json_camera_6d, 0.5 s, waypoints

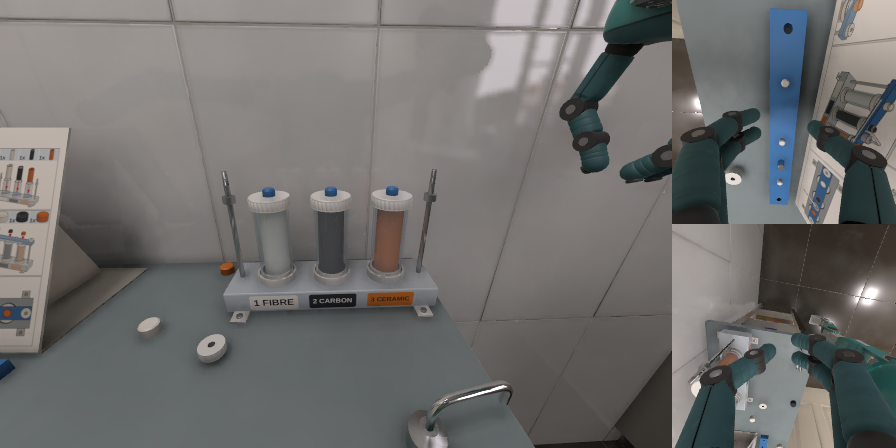R 248 -56 207, 1 92 40, 26 38 -89, 16, tips 0 -17 145, 12 16 147, -12 16 147. L -598 129 239, 0 92 40, -4 -40 92, 52, tips 0 35 145, 12 -34 146, -12 -33 147. Base. Camera 1074, 0 -92 -39
{"right": {"position": [0.248, -0.056, 0.207], "rotation": [0.965, -0.108, 0.238, 0.261, 0.382, -0.887], "gripper": 0.016, "thumb": [0.000, -0.017, 0.145], "index": [0.012, 0.016, 0.147], "middle": [-0.012, 0.016, 0.147]}, "left": {"position": [-0.598, 0.129, 0.239], "rotation": [-0.999, 0.014, -0.041, -0.043, -0.396, 0.917], "gripper": 0.052, "thumb": [0.000, 0.035, 0.145], "index": [0.012, -0.034, 0.146], "middle": [-0.012, -0.033, 0.147]}, "base": [0.000, 0.000, 0.000]}

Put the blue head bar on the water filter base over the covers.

{"right": {"position": [0.248, -0.056, 0.208], "rotation": [0.965, -0.108, 0.238, 0.261, 0.381, -0.887], "gripper": 0.016, "thumb": [0.000, -0.017, 0.146], "index": [0.012, 0.016, 0.147], "middle": [-0.012, 0.015, 0.146]}, "left": {"position": [-0.597, 0.167, 0.255], "rotation": [-0.999, 0.022, -0.038, -0.044, -0.394, 0.918], "gripper": 0.052, "thumb": [0.000, 0.035, 0.146], "index": [0.012, -0.033, 0.146], "middle": [-0.012, -0.034, 0.147]}, "base": [0.000, 0.000, 0.000]}
